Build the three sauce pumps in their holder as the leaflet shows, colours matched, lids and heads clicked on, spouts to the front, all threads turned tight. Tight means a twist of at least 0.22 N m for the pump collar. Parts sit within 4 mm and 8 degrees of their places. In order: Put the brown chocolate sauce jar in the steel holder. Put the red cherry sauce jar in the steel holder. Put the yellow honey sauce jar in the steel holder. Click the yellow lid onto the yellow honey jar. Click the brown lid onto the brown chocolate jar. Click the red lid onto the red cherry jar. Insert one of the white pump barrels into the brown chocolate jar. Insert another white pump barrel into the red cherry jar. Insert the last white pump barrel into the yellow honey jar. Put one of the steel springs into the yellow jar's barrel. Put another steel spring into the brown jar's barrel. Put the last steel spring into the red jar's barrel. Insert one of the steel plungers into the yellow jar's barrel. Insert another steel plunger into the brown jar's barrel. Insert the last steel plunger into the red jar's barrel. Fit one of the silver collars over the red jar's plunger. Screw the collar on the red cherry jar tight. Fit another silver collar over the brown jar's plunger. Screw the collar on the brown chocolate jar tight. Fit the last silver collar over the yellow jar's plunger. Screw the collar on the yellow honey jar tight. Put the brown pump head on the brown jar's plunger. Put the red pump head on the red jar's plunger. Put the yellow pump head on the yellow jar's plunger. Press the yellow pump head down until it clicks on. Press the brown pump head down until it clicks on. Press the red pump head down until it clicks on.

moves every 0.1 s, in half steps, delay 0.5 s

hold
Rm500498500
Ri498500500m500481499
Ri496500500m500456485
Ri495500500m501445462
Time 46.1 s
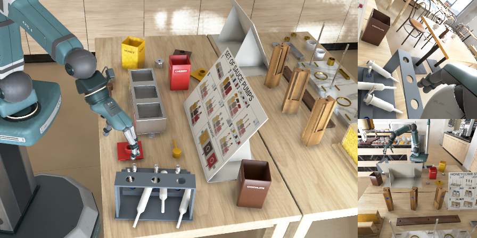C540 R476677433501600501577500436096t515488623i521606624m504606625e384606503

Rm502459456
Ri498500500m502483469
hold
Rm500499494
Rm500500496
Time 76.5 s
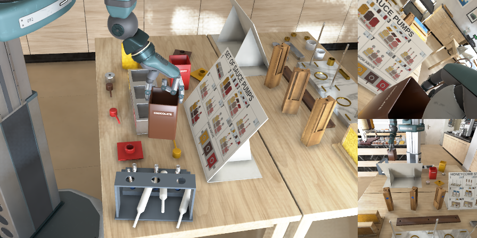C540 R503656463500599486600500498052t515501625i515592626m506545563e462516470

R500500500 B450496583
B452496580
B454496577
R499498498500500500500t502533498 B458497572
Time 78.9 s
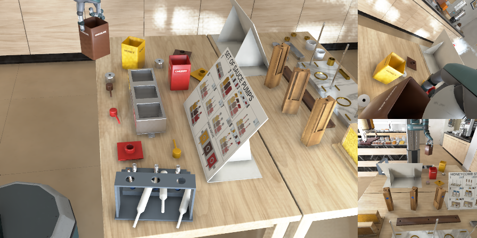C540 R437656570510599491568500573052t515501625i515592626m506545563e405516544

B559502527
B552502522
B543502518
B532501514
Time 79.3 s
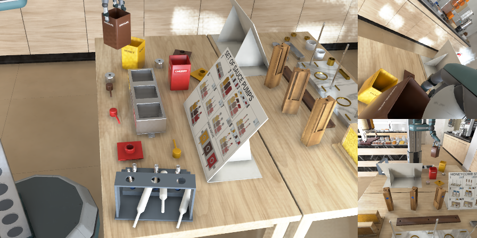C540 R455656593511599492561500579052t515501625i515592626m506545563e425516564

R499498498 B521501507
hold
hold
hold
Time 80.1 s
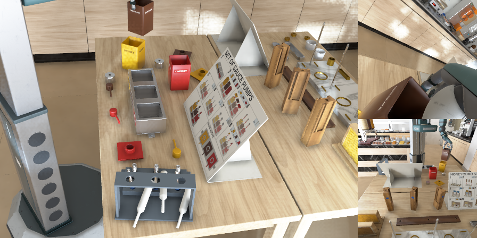C540 R474656623512599493552500586052t515501625i515592626m506545563e448516590

hold
R502504475500506500500
R509510448500512500500
R513518419500520500500
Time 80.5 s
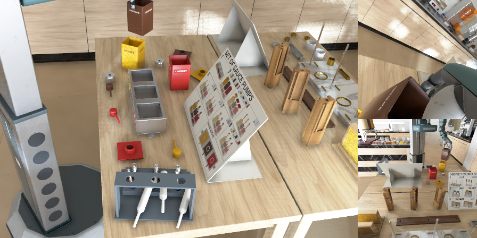C540 R474656622512599493552500585052t515501625i515592626m506545563e447516590

R516520401501524502500
R518522391501528502500
R519524390500530500500
R518524388500532500500
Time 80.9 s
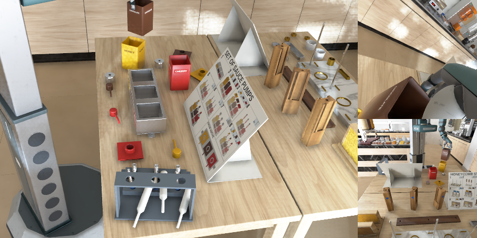C540 R474657620512599493553500585052t515501625i515592626m506545563e448517589

R517526386500534500500
R520526387500536500500
R520528387500538500500
R518528388500538500500
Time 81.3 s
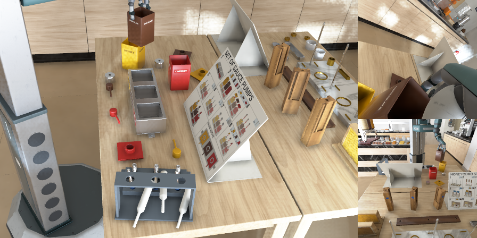C540 R476661602510599492566500575052t515501625i515592626m506545563e457520584

R517530389498538501500
R516534392498538501500
R516536398500536500500
R513536419500530500500
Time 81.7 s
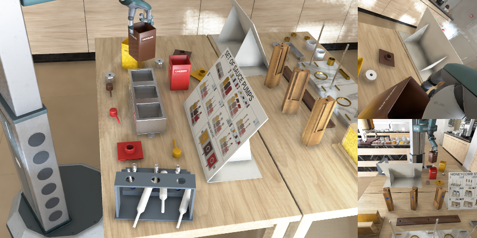C540 R479666580507599491582499557052t515501625i515592626m506545563e469527573

R509532443500520500500t500533497
R505522469
hold
hold
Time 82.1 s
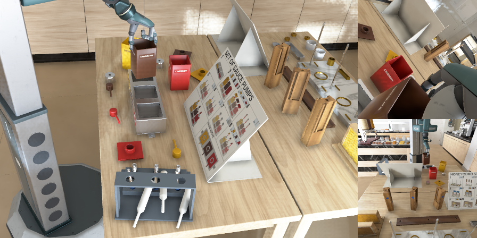C540 R482672558504599490594500533052t515501625i515592626m506545563e480535556

R500498497500500500500
hold
Rt502533498
R501506502
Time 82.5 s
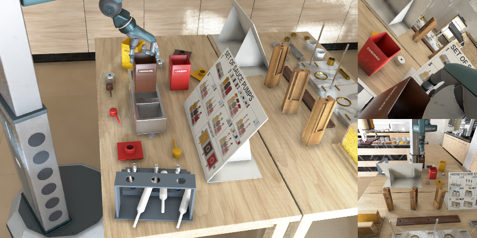C540 R484679546502599490598500518052t514501625i515592626m506545563e484543544

R504520505500498497500
R507530505
R503532503
R501534502
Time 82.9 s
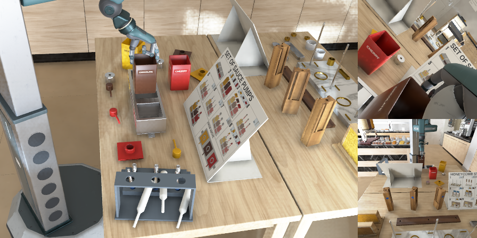C540 R484679546502599489598500518052t514501625i515592626m506545563e484543544

R498540501
R500552500
R500560500
R500556500
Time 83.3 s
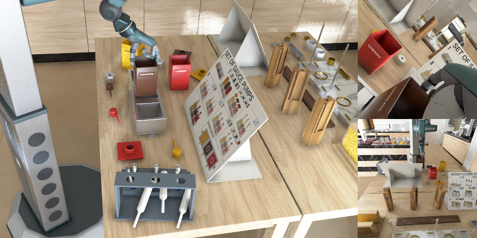C540 R485683547503599489598499519052t514501625i515592626m506545563e486547544

R498544501
R498528501
hold
hold
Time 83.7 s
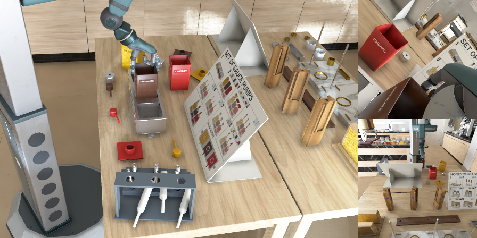C540 R485691547503599490598499519052t514501625i515592626m506545563e488557545

hold
R500502500t501525499i501475499
Rt500508501i500491501
R500500500t500499500i500501500
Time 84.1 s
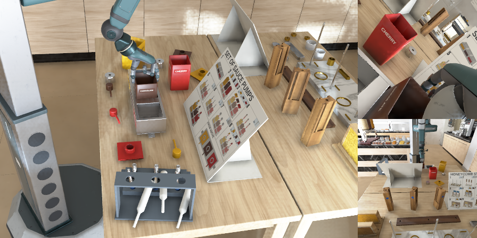C540 R485701547503599490598499519052t514501625i515592626m506545563e489567545

Rt499497500i500503500
Rt499496500i500505500
Rt500494500i500506500m500499505
Rt500496500m500500506
Rt501499500i500501500m500500506
Rm500500506
Rm500499505
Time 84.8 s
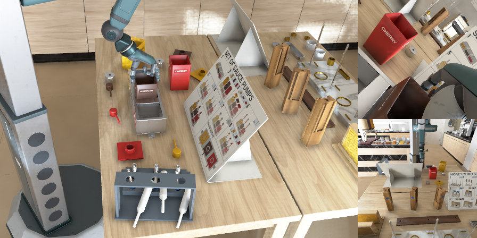C540 R485701547503599490598499519057t515498625i515595626m506545563e489567545

hold
R500498500
Rm500500501
hold
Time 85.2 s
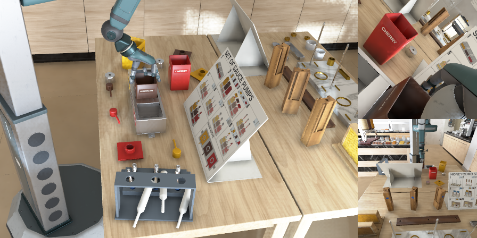C540 R485701547503599490598499519063t515494625i515600626m506544569e489567545

hold
R500478500
R501456502
R512448514503498500500
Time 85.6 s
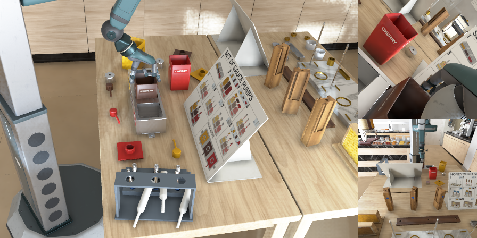C540 R485701547503599490598499519062t515494625i515600626m506544574e489567545

R524454529506498500500t500493498i500506498
R544464549508498501500
R560472568511496501500
R569482578513498502500
R571488581514500504500
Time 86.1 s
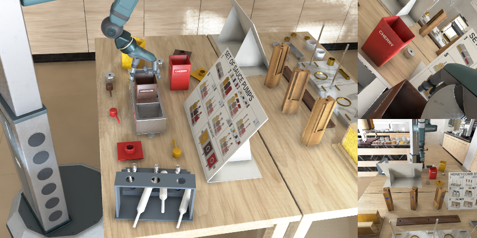C540 R485697547503599490598499519062t515494625i515600626m506544574e488562545

R571494581514502504500
R571496581514504504500
R568504581514504504500
R564512576513504502500
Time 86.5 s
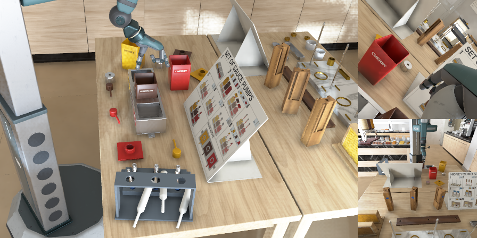C540 R494689556503600495598498521071t515488623i515605624m506544574e486551552

R548522557510504502500
R531526537507504502500
R513520518
R505508506502500499500
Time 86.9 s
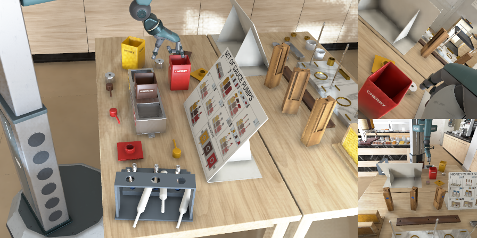C540 R508687573500600505598499519072t515488623i515606624m506544574e483547561

R500500500
hold
hold
hold
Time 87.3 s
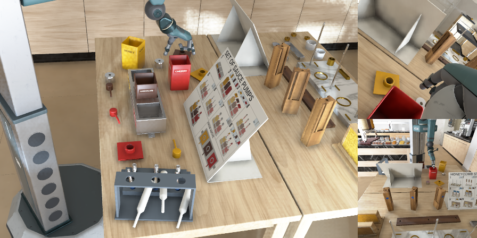C540 R518691585498599512599500517072t515488623i515606624m506544574e482552567

hold
hold
hold
hold
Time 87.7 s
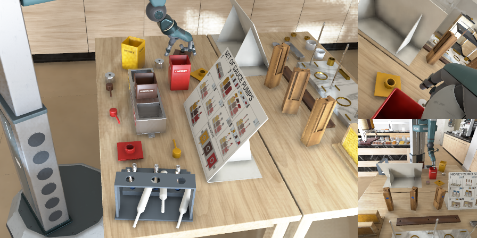C540 R519692586498599512599500517072t515488623i515606624m506544574e483553567

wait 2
R500514500500502500500
R497530500503502500500
R497540500503504500500
R499540498
R500534500
R500524500
R500512500
hold
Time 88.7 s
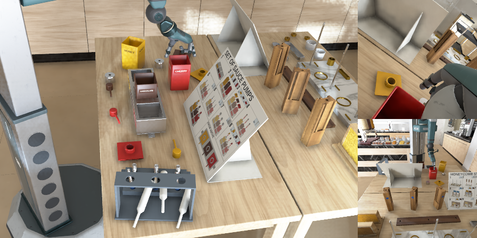C540 R519696586498599513599500515072t515488623i515606624m506544574e483558568

hold
Rt500511502i500490502
R500500500t500517502i500483502
Rt500510502i500490502
